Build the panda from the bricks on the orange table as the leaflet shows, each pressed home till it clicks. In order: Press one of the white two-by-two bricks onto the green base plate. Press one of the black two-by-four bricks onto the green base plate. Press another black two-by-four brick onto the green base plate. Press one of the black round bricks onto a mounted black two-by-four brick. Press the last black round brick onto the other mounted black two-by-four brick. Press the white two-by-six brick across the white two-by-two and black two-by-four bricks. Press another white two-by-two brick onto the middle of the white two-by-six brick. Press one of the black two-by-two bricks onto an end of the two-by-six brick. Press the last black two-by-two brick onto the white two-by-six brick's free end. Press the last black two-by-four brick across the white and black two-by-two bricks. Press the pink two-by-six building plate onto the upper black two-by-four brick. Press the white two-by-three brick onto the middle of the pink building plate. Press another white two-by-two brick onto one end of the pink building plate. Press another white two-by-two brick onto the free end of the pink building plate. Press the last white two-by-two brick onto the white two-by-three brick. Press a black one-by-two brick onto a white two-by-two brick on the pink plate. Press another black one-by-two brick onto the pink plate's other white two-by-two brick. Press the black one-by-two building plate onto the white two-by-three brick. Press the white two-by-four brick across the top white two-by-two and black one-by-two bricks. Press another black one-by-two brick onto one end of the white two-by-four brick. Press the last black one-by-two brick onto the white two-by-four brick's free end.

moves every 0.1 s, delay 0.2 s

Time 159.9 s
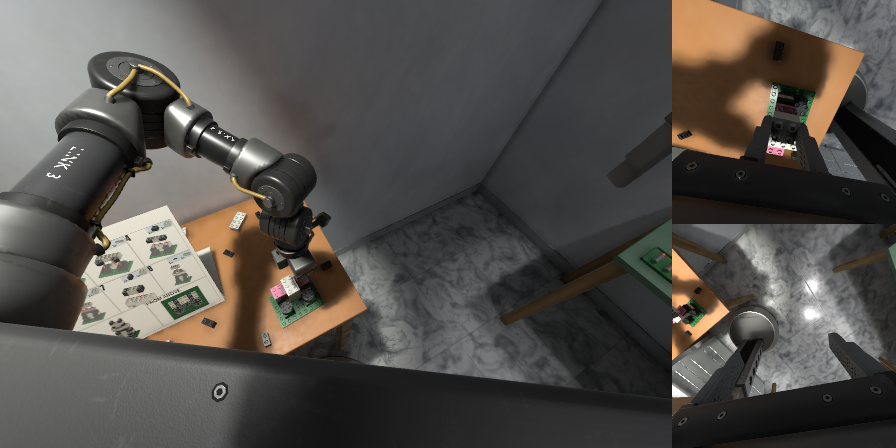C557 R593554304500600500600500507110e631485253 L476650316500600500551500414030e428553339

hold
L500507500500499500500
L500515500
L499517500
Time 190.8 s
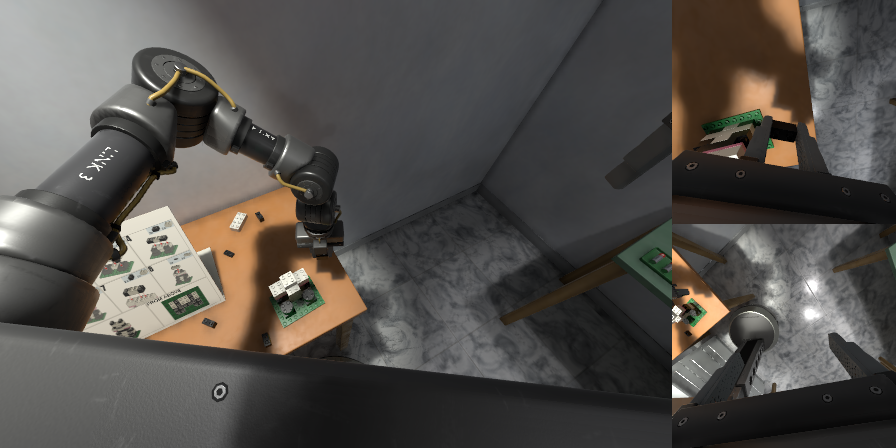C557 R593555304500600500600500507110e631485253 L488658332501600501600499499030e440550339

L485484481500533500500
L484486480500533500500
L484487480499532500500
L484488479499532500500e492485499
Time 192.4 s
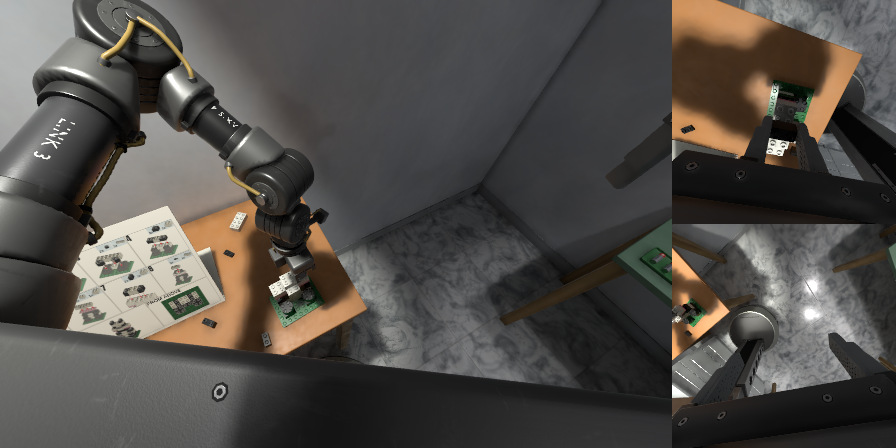C557 R593554304500600500600500507110e631485253 L476646316500600500553500415030e434538339

L498509498
L500503497
L500501499
L500500502
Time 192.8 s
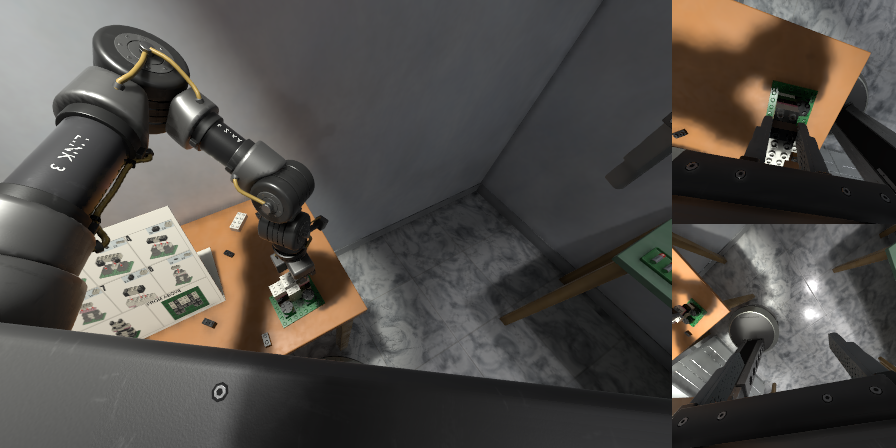C557 R593555304500600500600500507110e631485253 L475652315500600500553500415030e433546340

L499500501
L500501499
L500504499
L500507499
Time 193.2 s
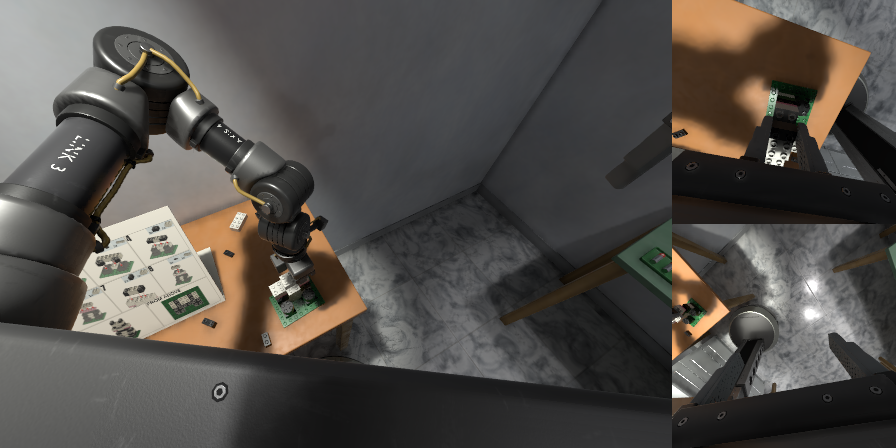C557 R593555304500600500600500507110e631485253 L475652316500600500553500415030e432546340

L500507500
hold
hold
hold
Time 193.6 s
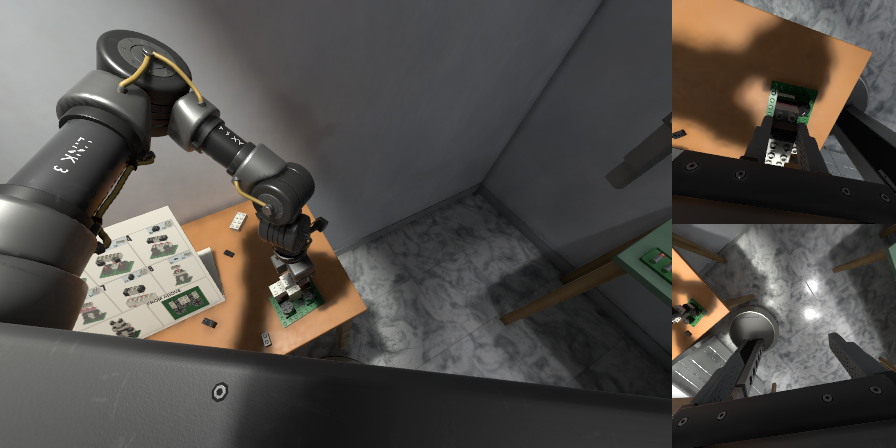C557 R593555304500600500600500507110e631485254 L475653316500600500553500415030e433547340

L500502500
L500500500500500499510
hold
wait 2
L500498499
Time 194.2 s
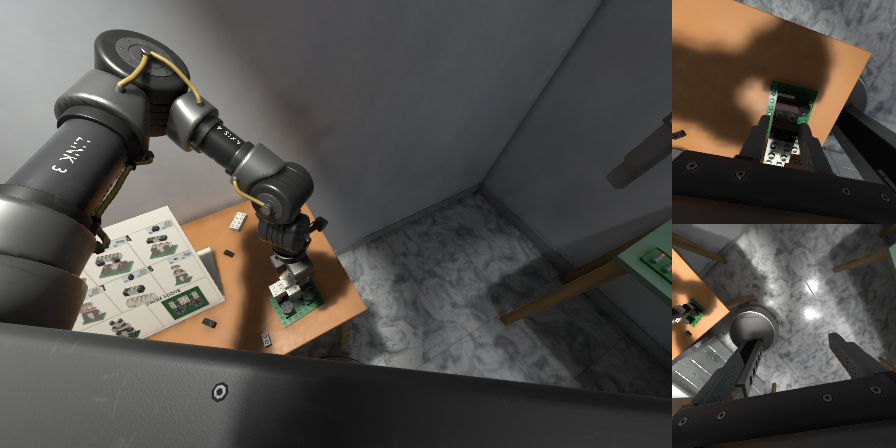C557 R593555304500600500600500507110e631485253 L475653315500600500553500415040e432547340

L500490499
L498481499
L491476495
L481478489500501500500
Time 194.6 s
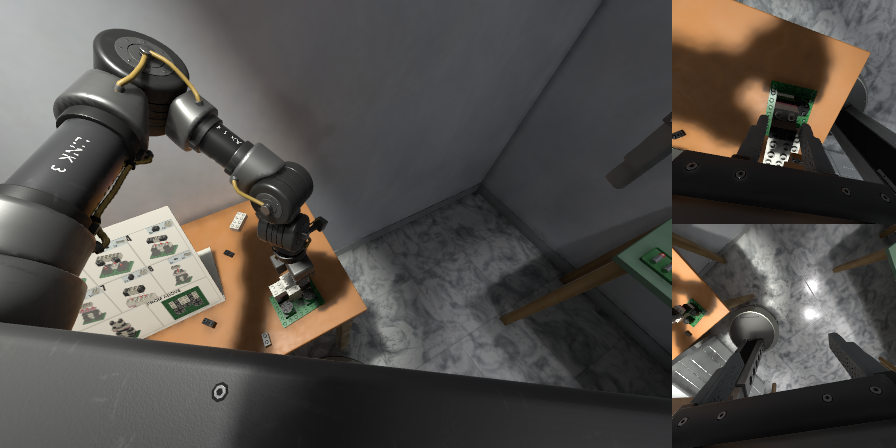C557 R593555304500600500600500507110e631485253 L475652315500600500553500415040e432546340

L469491482500502500500
L460507476500503500500e468517498
L456519471499504501500e464534497
L458523468500504501500
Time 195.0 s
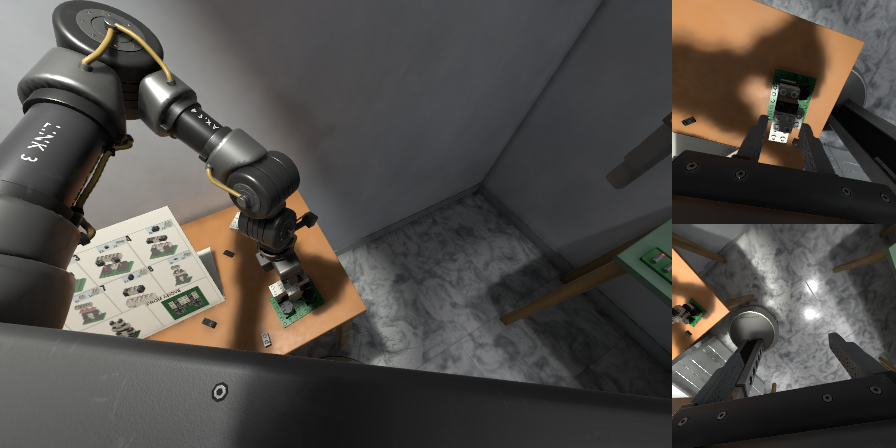C557 R593555304500600500600500507110e631485253 L468644312501600501552500414040e426540339

L467527464500504500500e477546494
L477529461500504500500e488555491
L492530460500503500500
L503530463500503500500
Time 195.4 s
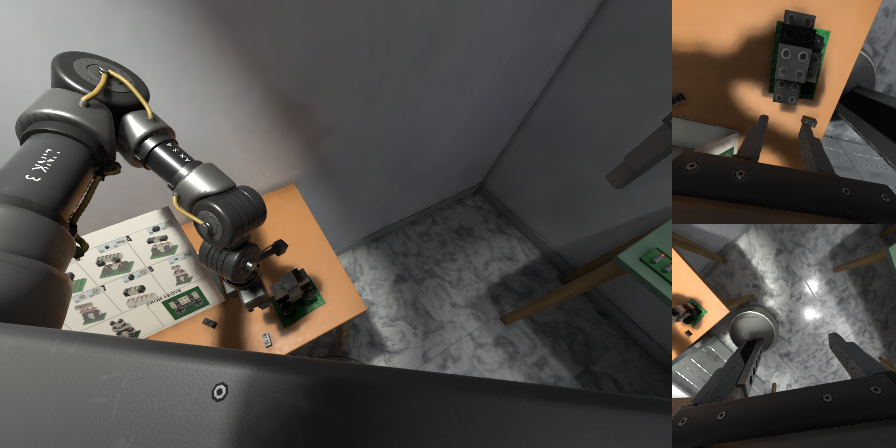C557 R593555304500600500600500507110e631485253 L453653299500600500547500412040e414555337

L509529471500503500500
L508528479
L505524488500501500500
L501519494500501500500
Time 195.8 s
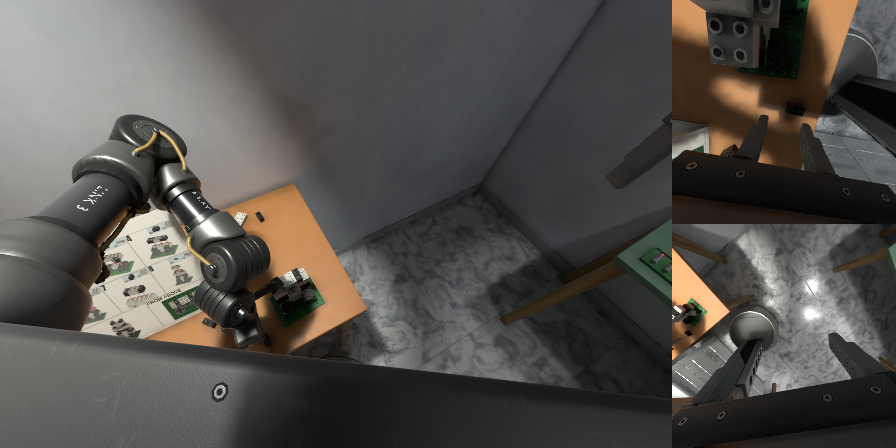C557 R593555304500600500600500507110e631485253 L452665285500600500543500410040e420575334

L500511499
hold
hold
hold
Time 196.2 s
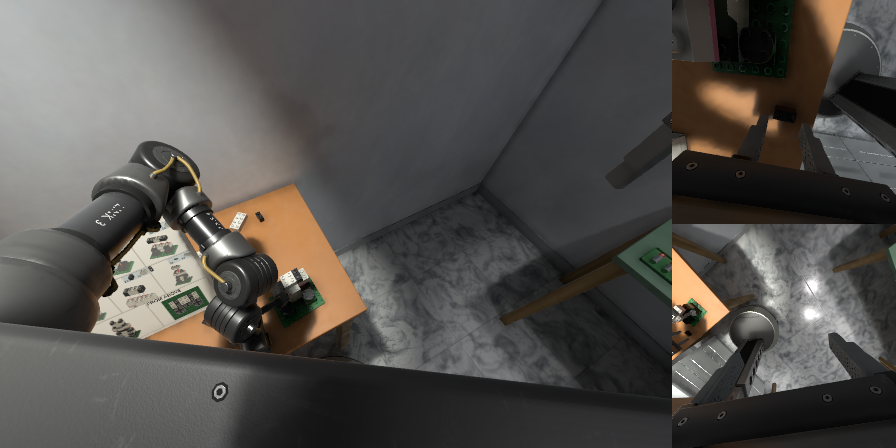C557 R593555304500600500600500507110e631485253 L453673282500600500542500409040e421584331

hold
L500507500
L500514499500501500500e489514492
L500518499e485519488
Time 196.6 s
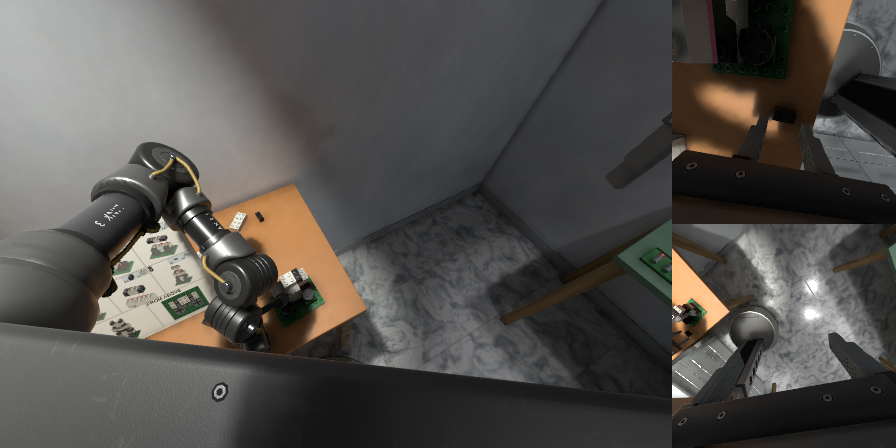C557 R593555304500600500600500507110e631485253 L453673282500600500542500409040e420584331

L500515499e485517488
L499511500500500500500e488511491
L500507500e493506495
Le497503498
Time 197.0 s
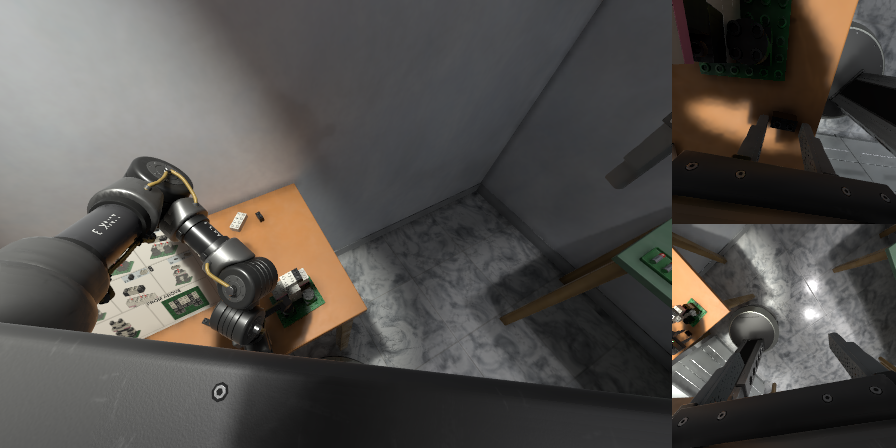C557 R593555304500600500600500507110e631485253 L453679282500600500541500409040e414591327

hold
hold
hold
L499500500500500500460
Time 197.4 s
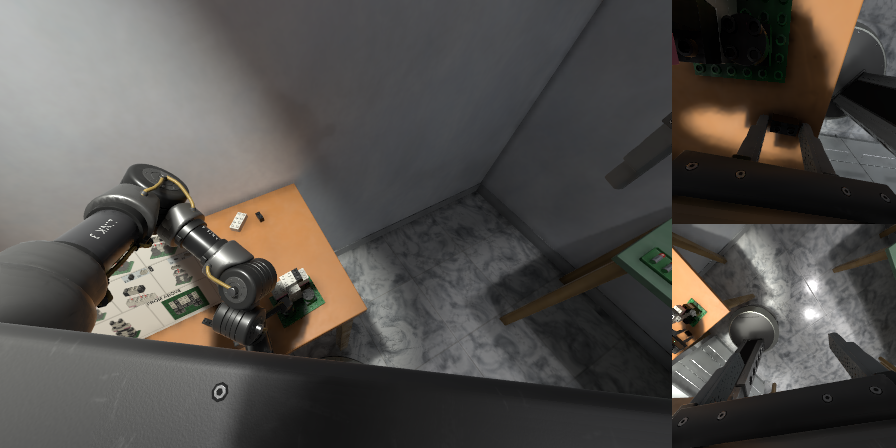C557 R593555304500600500600500507110e631485253 L453680282500600500541500409040e414591326

hold
hold
hold
hold
hold
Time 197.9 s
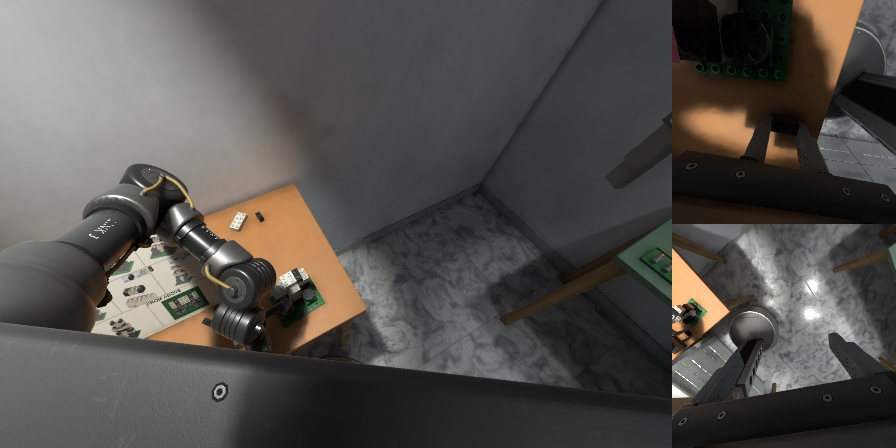C557 R593555304500600500600500507110e631485253 L453680282500600500541500409031e413591326

L500495500
L500487500
L501477503
L503469508500499501500
L506464515500498501500
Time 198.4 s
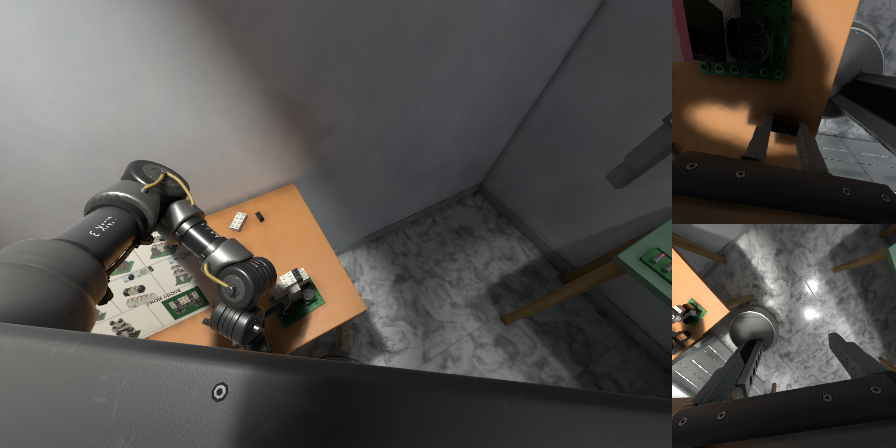C557 R593555304500600500600500507110e631485253 L453677282500600500541500409030e414590327

L509460523500497500500
L511459529500496500500
L511459531500495500500
L511461531500495500500
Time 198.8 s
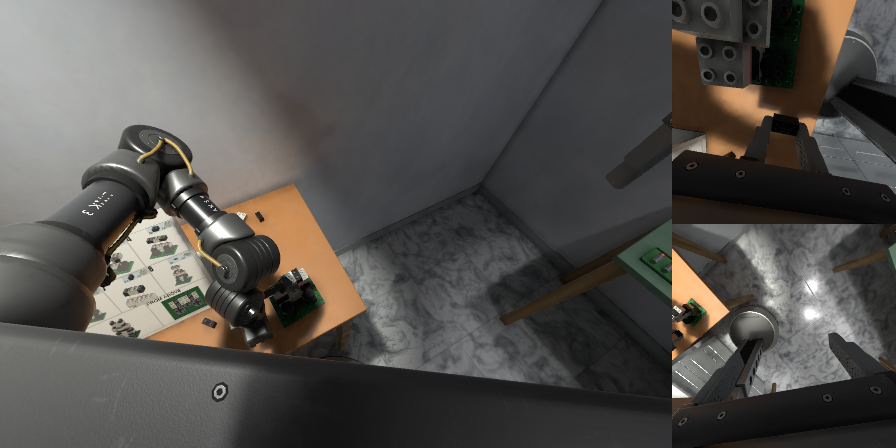C557 R593555304500600500600500507110e631485253 L455663289500600500544500410030e420577334

L510464529500495500500e495452506
L510470527500496500500e494458504
L509478525500497500500
L507490520500497500500
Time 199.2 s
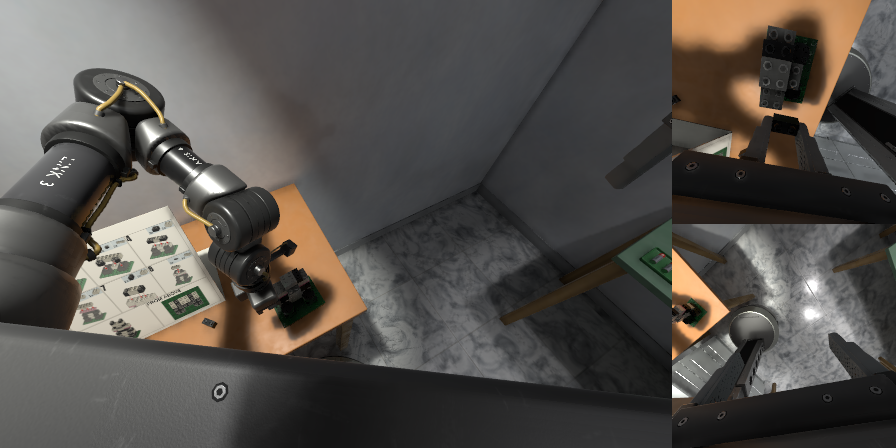C557 R593555304500600500600500507110e631485253 L460648300500600500550500413030e419557338

L504504512
L502510505
hold
hold
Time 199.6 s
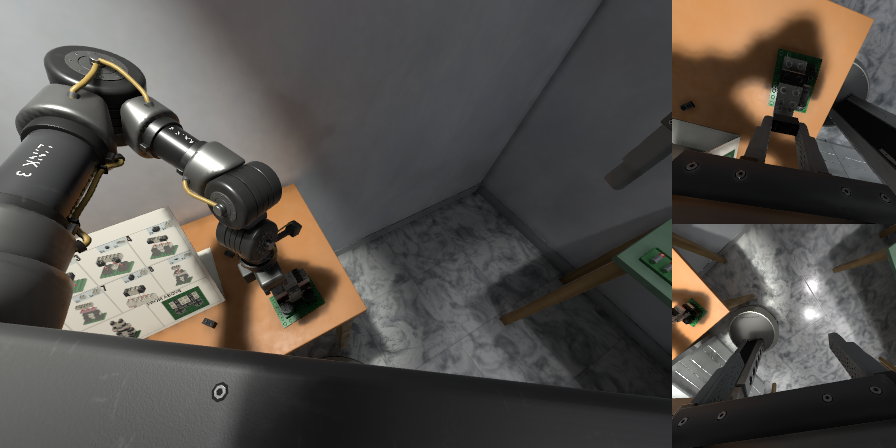C557 R593555304500600500600500507110e631485253 L462645307500600500553500415030e417550338

hold
L500508499500499500500
L500515500
L500517500
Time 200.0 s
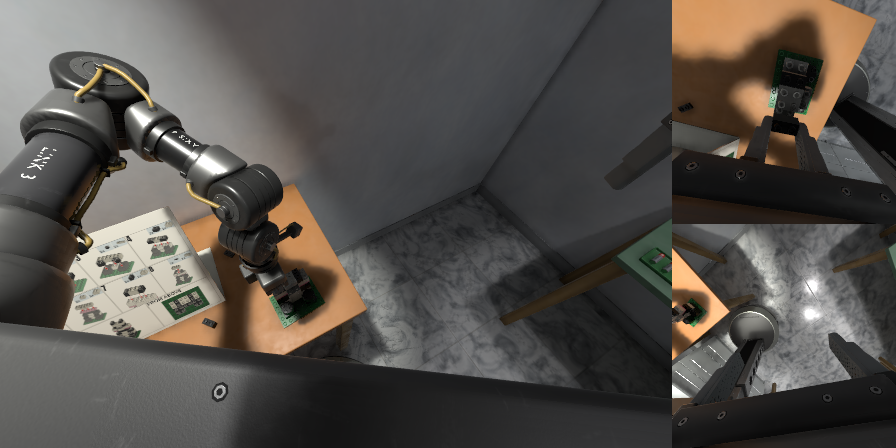C557 R593555304500600500600500507110e631485254 L462646307500600500553500415030e417552338

L501513501
L502508501
L501503503
L501501501
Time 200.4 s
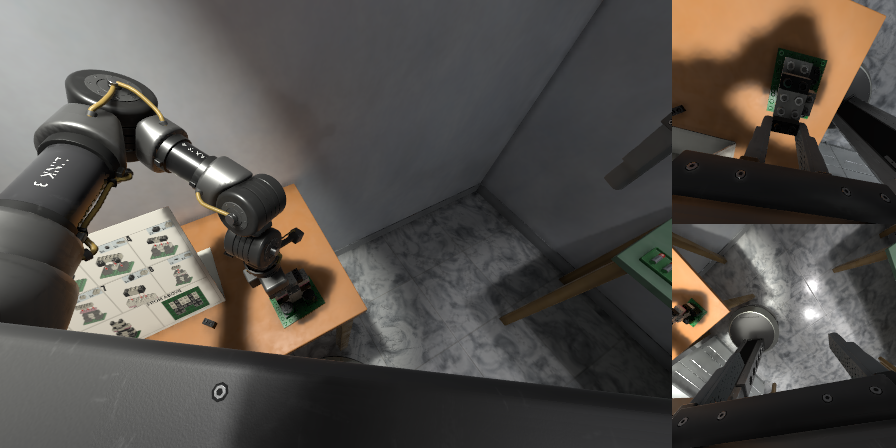C557 R593555304500600500600500507110e631485253 L463652307500600500553500415030e417558337

L500500498
L500500498
L500501501
L500504501
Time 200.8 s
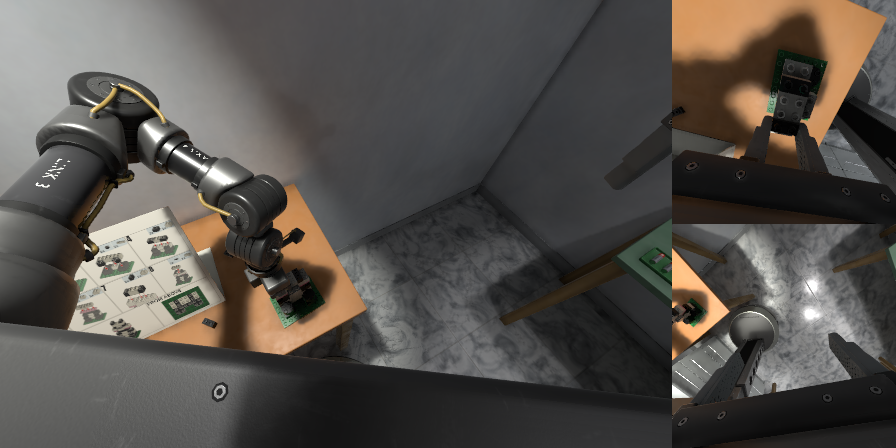C557 R593555304500600500600500507110e631485253 L463653308500600500553500415030e417558338

L500507500
L500507500
hold
hold
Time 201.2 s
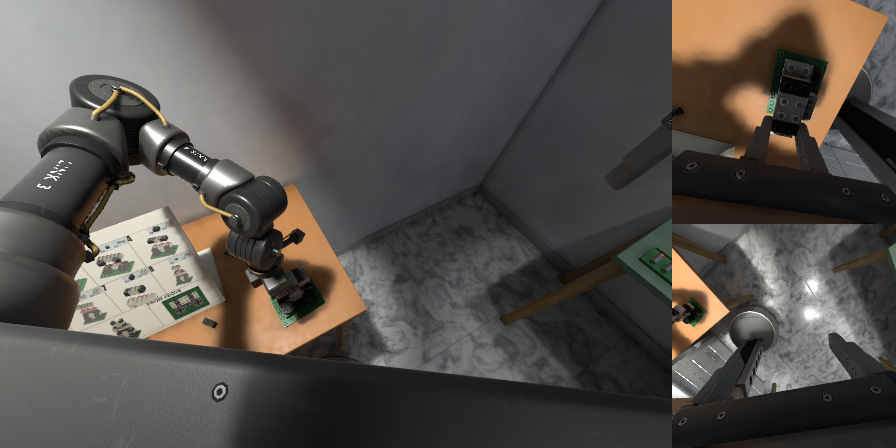C557 R593555304500600500600500507110e631485254 L463654308500600500553500415030e417559338

L500502500
L500500500500499500510
hold
L500500500500500500500
hold
L500498499
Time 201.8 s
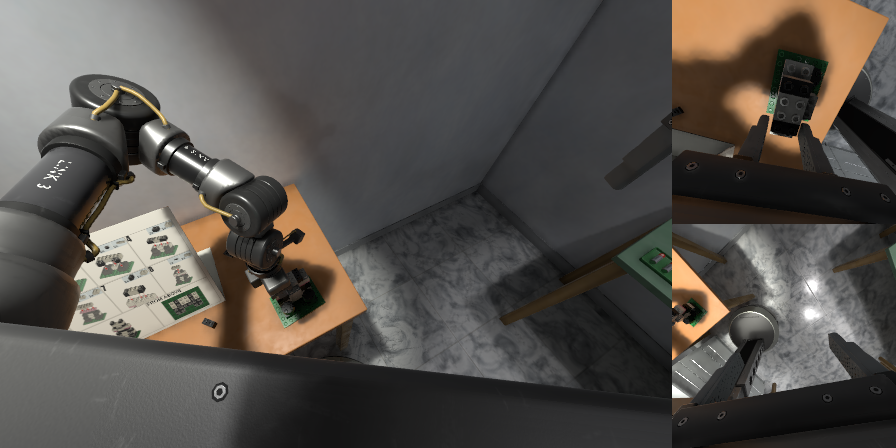C557 R593555304500600500600500507110e631485253 L463654308500600500554500416040e417559337

L499489499
L499479501
L499473506
L496475513499499500500
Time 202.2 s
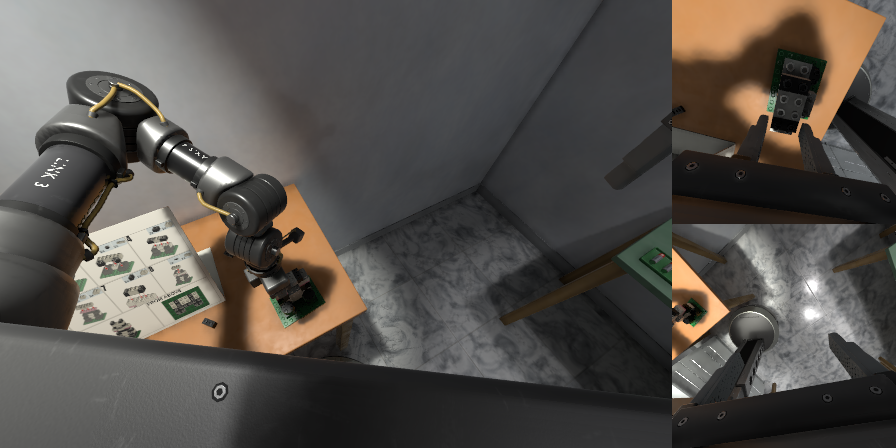C557 R593555304500600500600500507110e631485253 L463651307500600500554500416040e417558338

L491492528498495502500
L486511543498491503500e476497495
L482524551497488504500
L481526553497487504500
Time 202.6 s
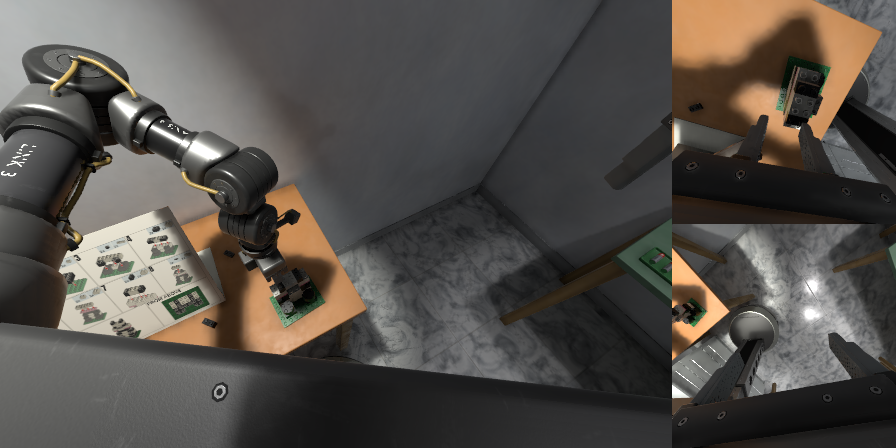C557 R593555304500600500600500507110e631485254 L461645315499600499557500418040e412549338

L480525552496487504500
L479524550497488504500
L474525548497488504500
L468524543497488503500
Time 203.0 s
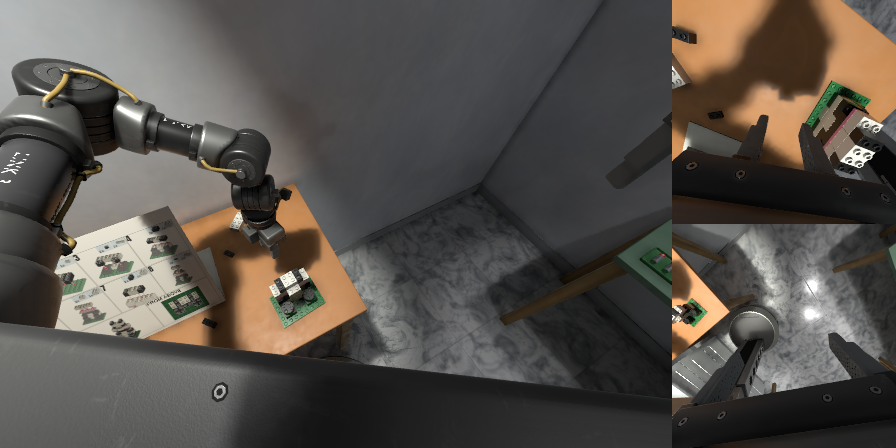C557 R593555304500600500600500507110e631485253 L453654336494600493570499429040e407553335

L458521533497487503500
L450518520497487503500
L446512503497488503500
L446507489496489503500
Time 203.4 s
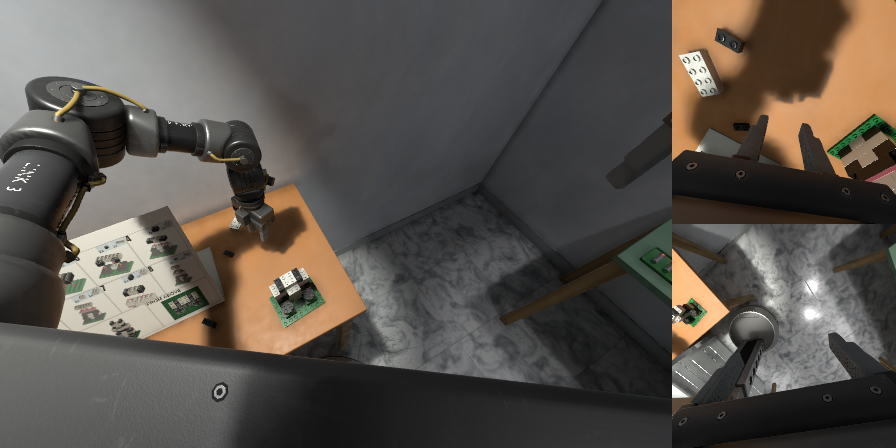C557 R593555304500600500600500507110e631485253 L439663351491599486581499442040e405558334

L454507484497490502500e470500487
L464511484497492502500
L478515490498494502500
L489516495498496501500
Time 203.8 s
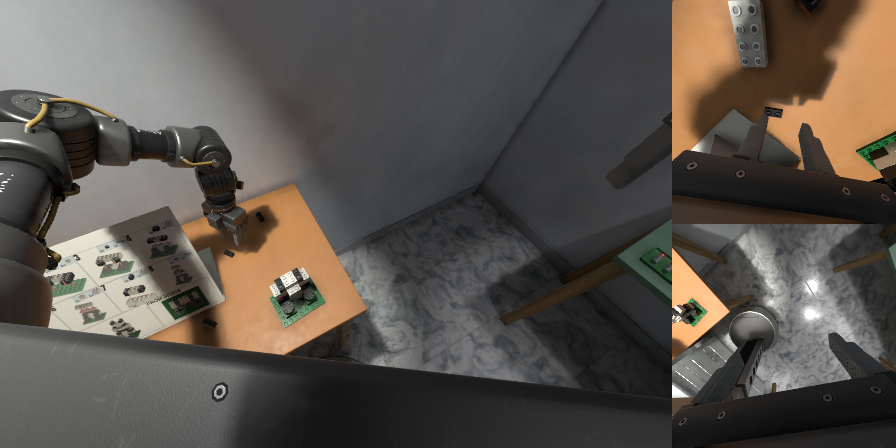C557 R593555304500600500600500507110e631485253 L420667348491598480589499455040e394560330

L497511498
L499505499
L500501499
hold
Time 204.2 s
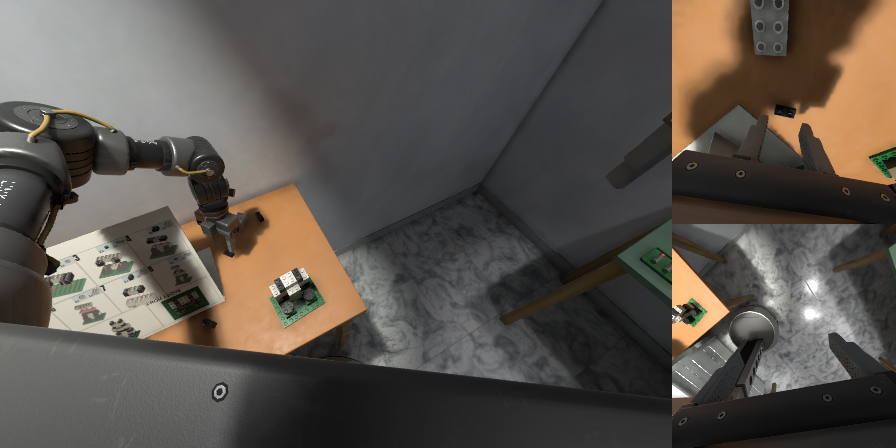C557 R593555304500600500600500507110e631485253 L416672346490597478591499459040e391563328

hold
L501507501
L502513501501499501500
L501514500
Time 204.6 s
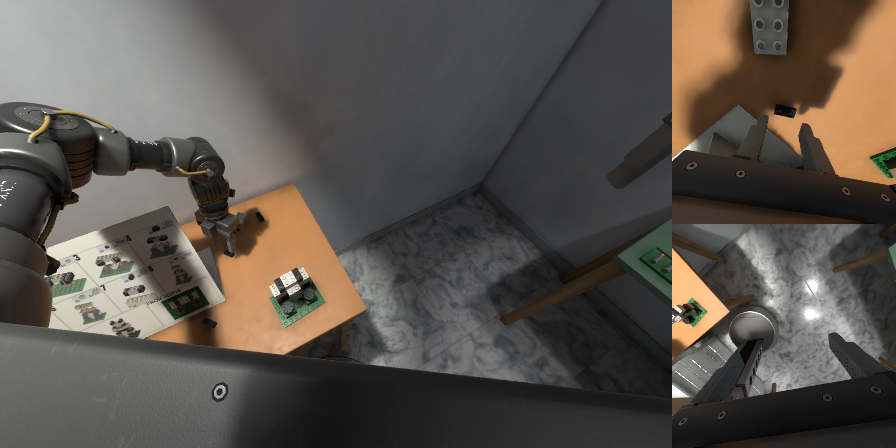C557 R593555304500600500600500507110e631485253 L416672346490597478591500459040e392563328

L500510501
L500510500
L500511500
L500510500
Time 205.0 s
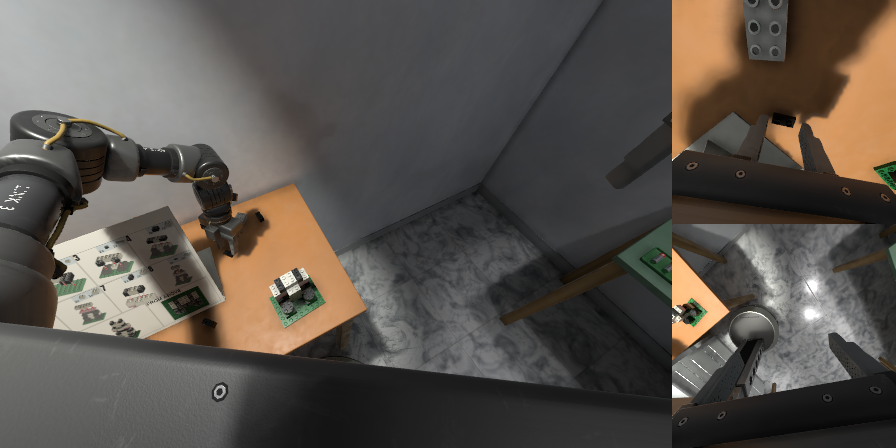C557 R593555304500600500600500507110e631485253 L416677346490597478592501460040e393567328

L500507500
L500503500
L500501500
hold
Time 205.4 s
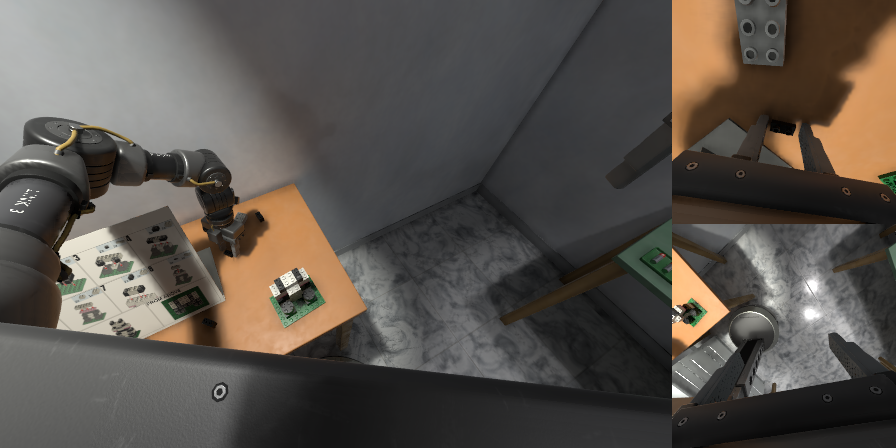C557 R593555304500600500600500507110e631485253 L416681346490597478591501460040e395570328

hold
L500500500500500500460
hold
hold
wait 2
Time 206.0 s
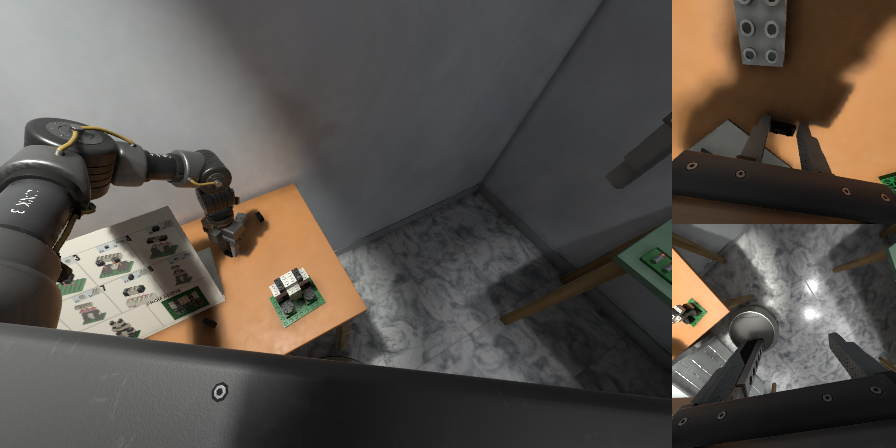C557 R593555304500600500600500507110e631485253 L416681346490597478591501460031e395570328

hold
L501494499
L502485498500500499500
L507476494500506499500
L515472487499518500500
L523472482499528500500
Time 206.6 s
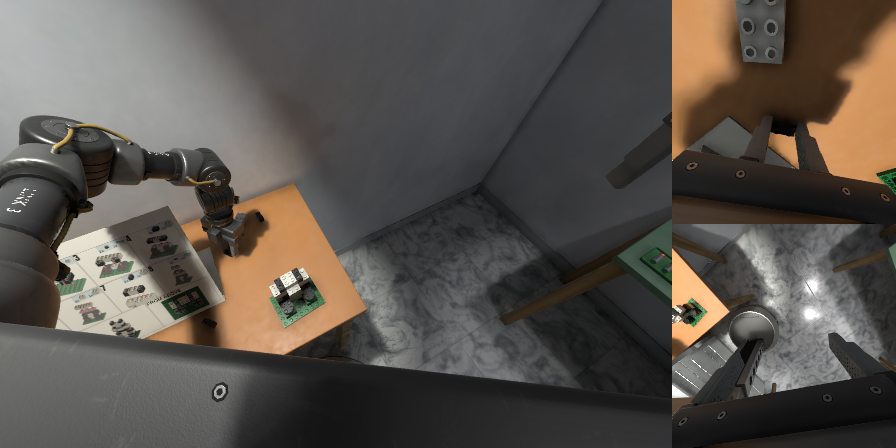C557 R593555304500600500600500507110e631485253 L416679346490597479591501460031e394568328

L528475479499533500500
L530477478500534500500
L530479478500534500500e524483512
L530480477499535500500
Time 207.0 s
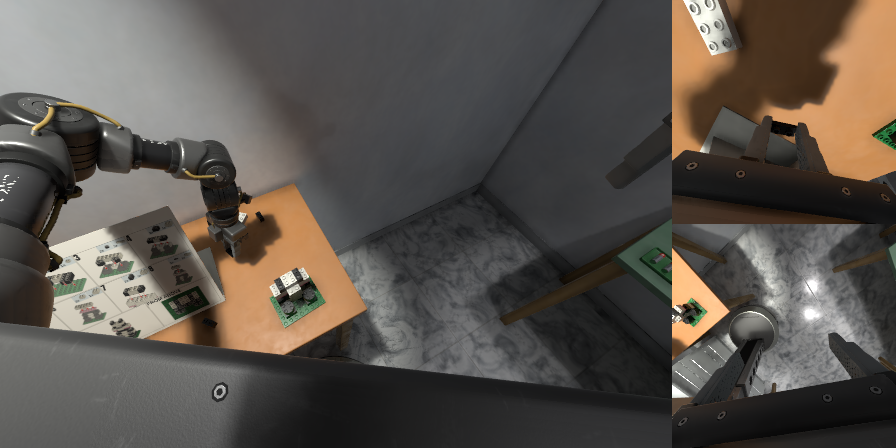C557 R593555304500600500600500507110e631485253 L424668340484597483574500433031e395560331

L530480477499535500500
L531481477499534501500
L532481477500534500500
L532482477500534500500
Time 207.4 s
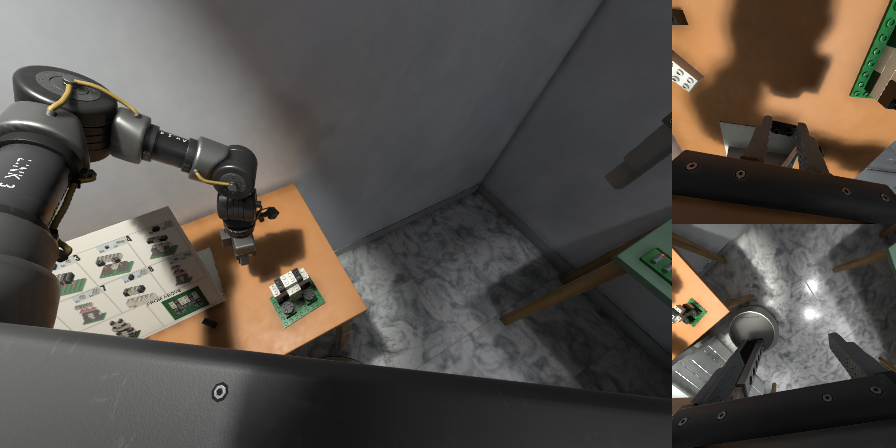C557 R593555304500600500600500507110e631485253 L436660331478597492535500406031e405554335

L532481478500535500500
L533481477500535500500e553482508
L533482477500534500500e561477504
L534483477500534500500e561481500
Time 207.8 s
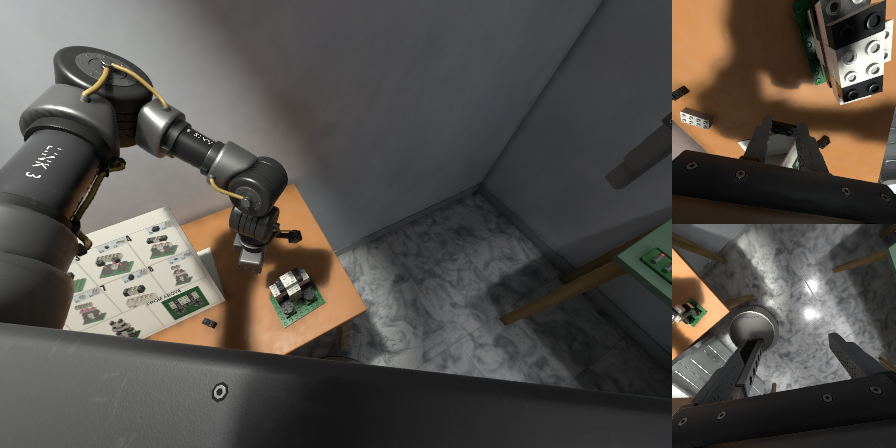C557 R593555304500600500600500507110e631485253 L449653322476597503488500401031e420550339

L535484476499534500500e557488496
L534487476499533500500e560483492
L532492478500531500500e560488488
L526500482500526500500e547497489
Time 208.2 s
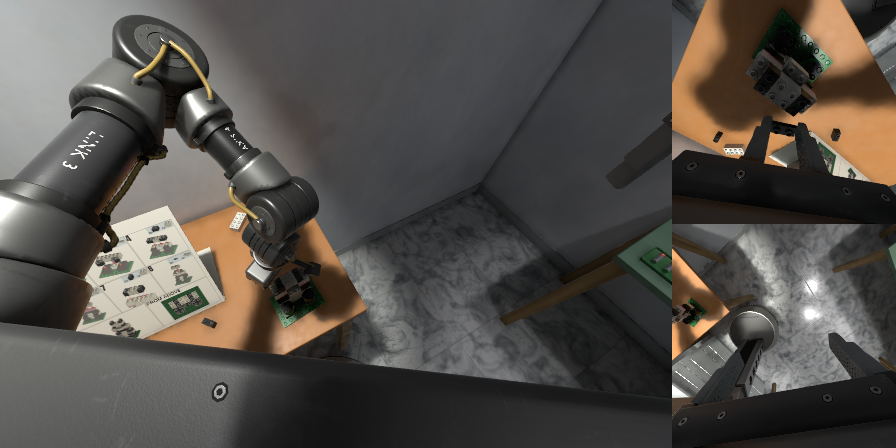C557 R593555304500600500600500507110e631485253 L462645312481597514443500418031e443543339

L517508488500518500500e525511494
L508510494500511500500e513513497
L502507498
hold
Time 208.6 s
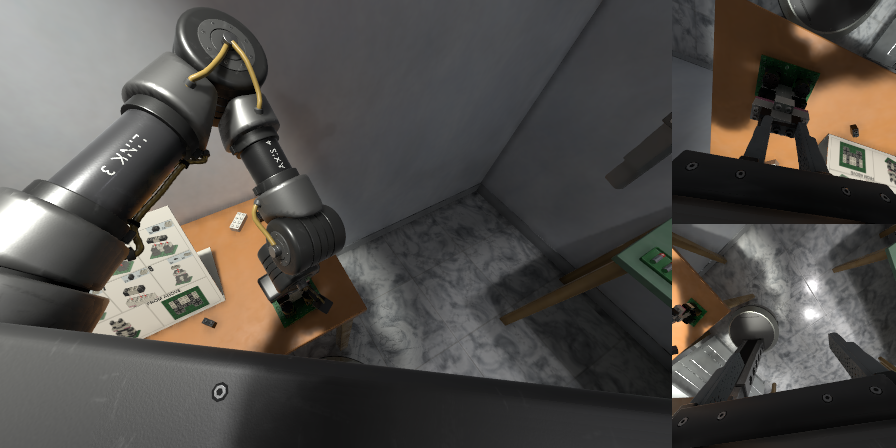C557 R593555304500600500600500507110e631485254 L472645305486597520418500443031e461541336

hold
hold
hold
hold
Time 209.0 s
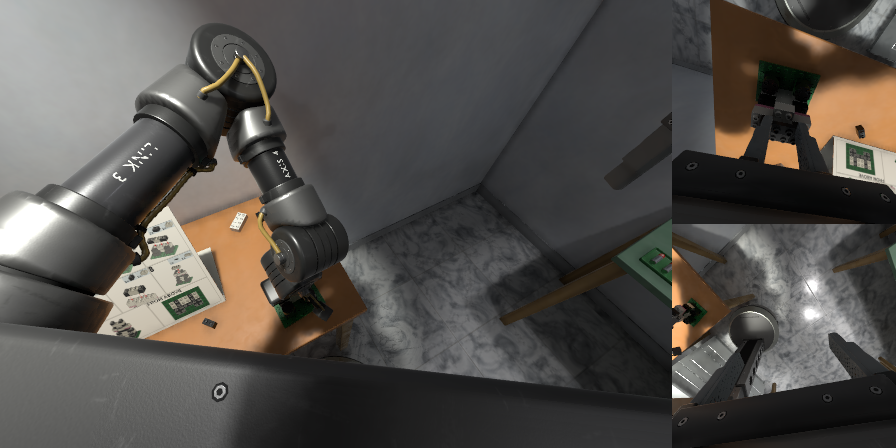C557 R593555304500600500600500507110e631485253 L473647305487597521416500446031e463544335

L500508500
L500515500
L500518501
L499514502
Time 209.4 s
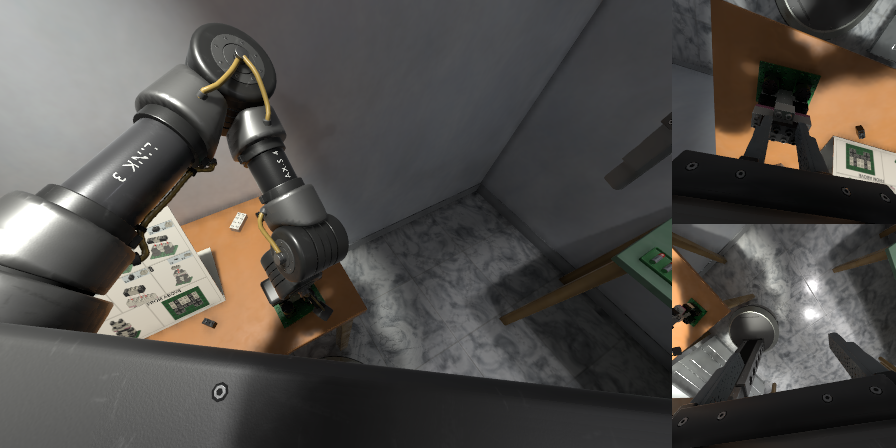C557 R593555304500600500600500507110e631485254 L473648305487597521416500446031e463545335

L498508502
L497503501
L499500500
L502500500
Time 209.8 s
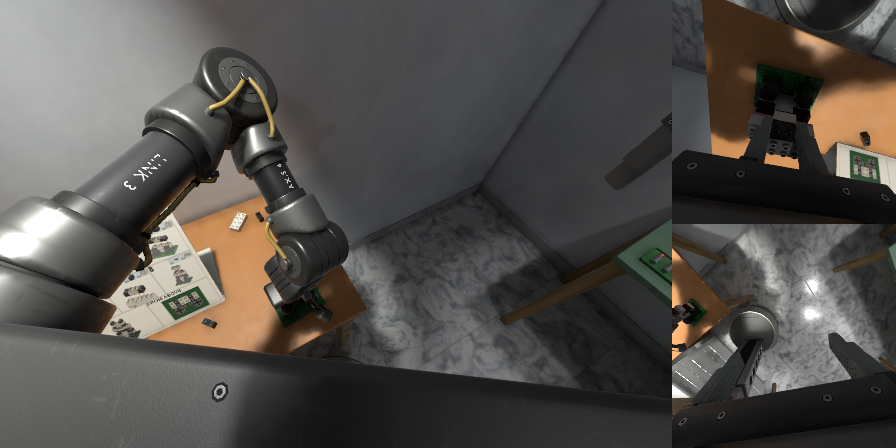C557 R593555304500600500600500507110e631485253 L473653305487597521416500446031e462550335

L501500500
L499501500
L498504500
L499507500
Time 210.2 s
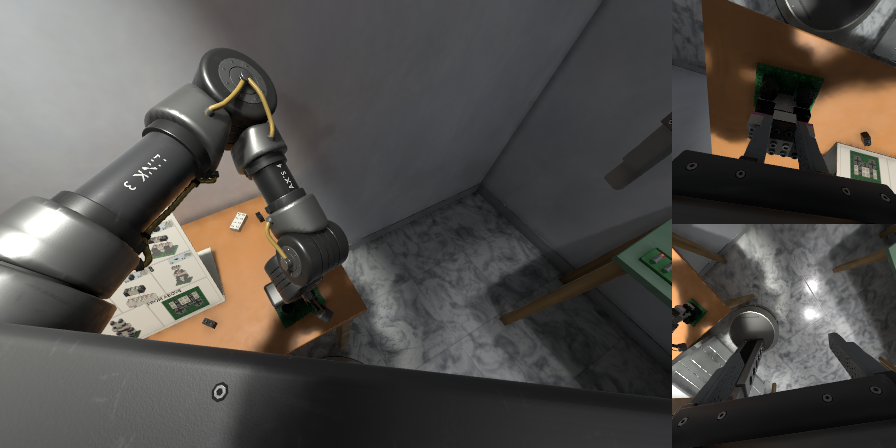C557 R593555304500600500600500507110e631485253 L473653305487597521416500446031e462550335

L499507500
hold
hold
hold
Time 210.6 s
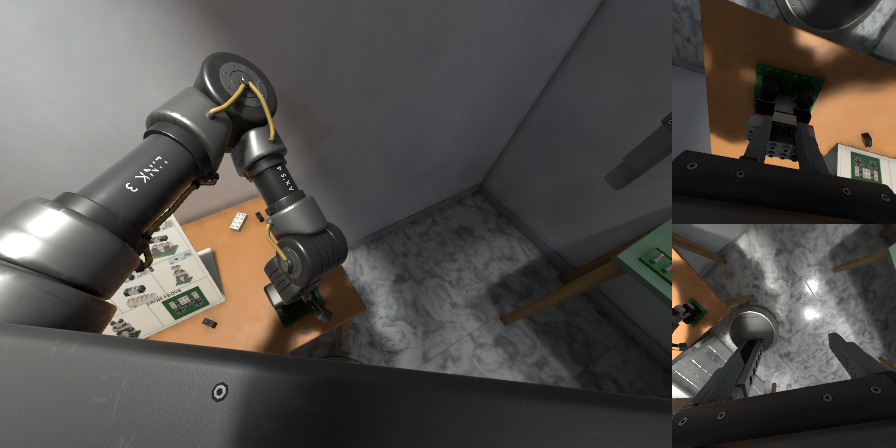C557 R593555304500600500600500507110e631485254 L473654305487597521416501446031e461552336

L499502500
L499500500499500500510
hold
hold
hold
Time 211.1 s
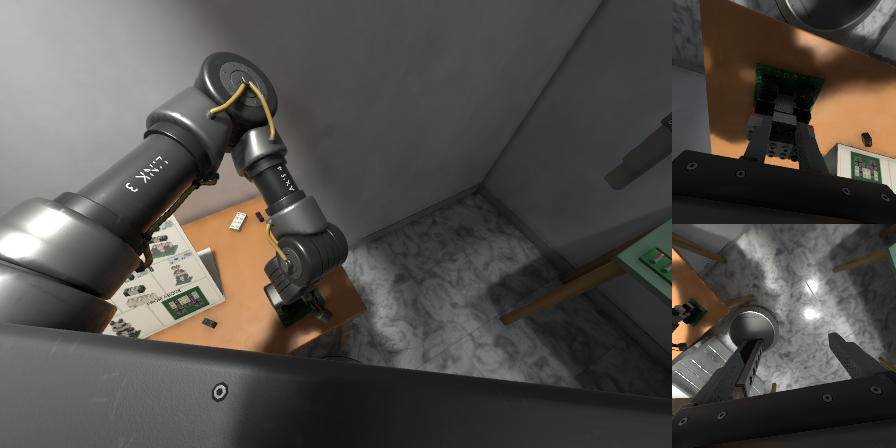C557 R593555304500600500600500507110e631485254 L473654305487597521416500446031e461552335

L501498500
L501489500
L500478500
L498465501
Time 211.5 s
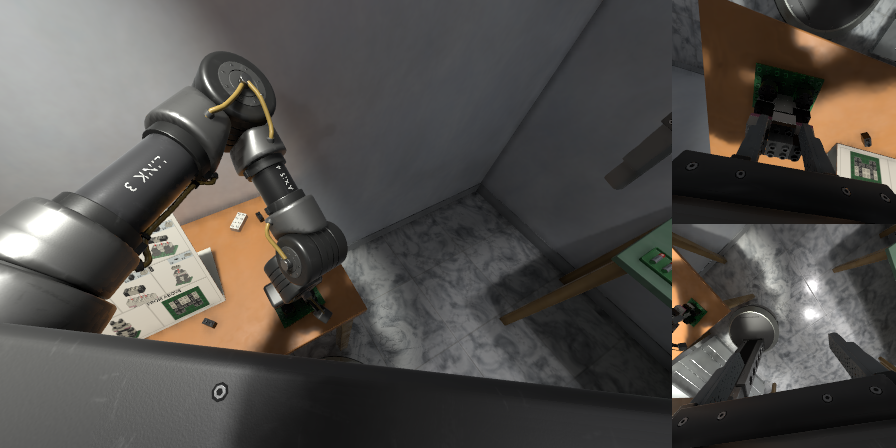C557 R593555304500600500600500507110e631485253 L473654305487597520416500446041e461551336

L495460506500499500532
L483471521500495500500
L470488536500492500500e439480510
L461499546500489500500e426488509
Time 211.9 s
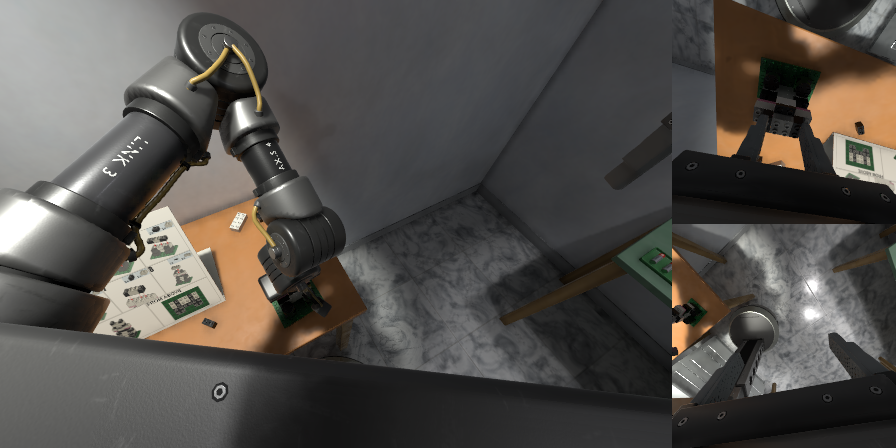C557 R593555304500600500600500507110e631485254 L472641307487597520416500446041e456536337

L459501549500488500500
L460500548500487500500
L461500547500487500500
L463499546500487500500e442502492
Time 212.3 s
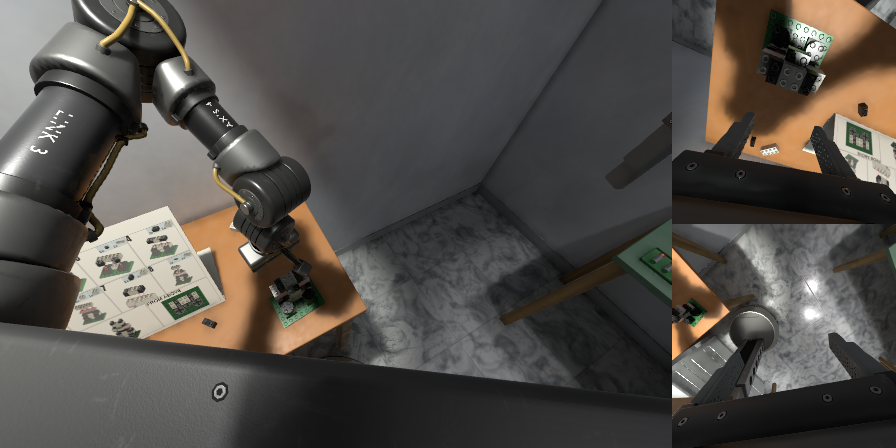C557 R593555304500600500600500507110e631485253 L459639322484597518424500435073e435533338

L462500547500487500500e447507490
L461501547500487500500e455508489
L460504547501487500500e466505490
L461508547501488500500e472513492
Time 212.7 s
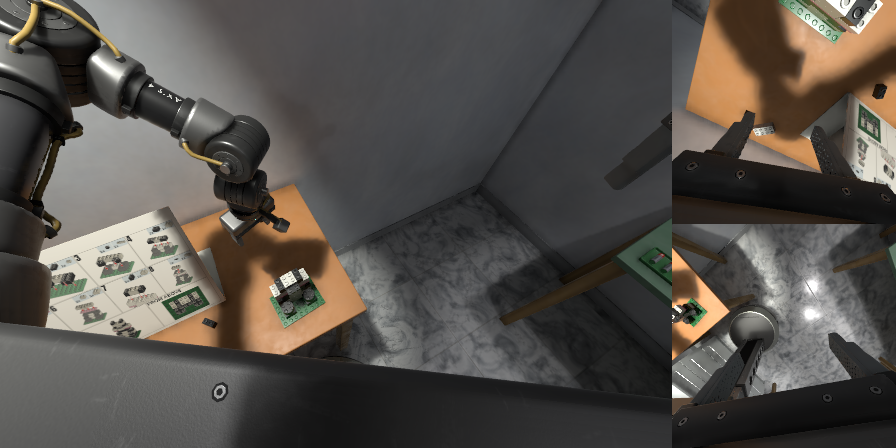C557 R593555304500600500600500507110e631485254 L444639341481597515437500423073e410534336

L463514545501488501500e480520495
L466524541500487501500e488529498
L471533537501487500500e498532501
L476543529501488500500e504539502
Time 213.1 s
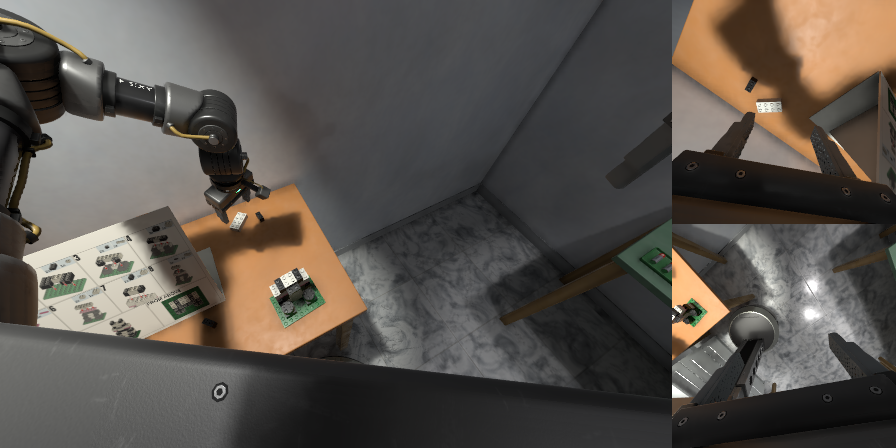C557 R593555304500600500600500507110e631485253 L427643362479597511453500412073e398541333

L483548521501489500500e510543503
L490547512501490500500e512541502
L496542506501491500500
L500532503501494500500
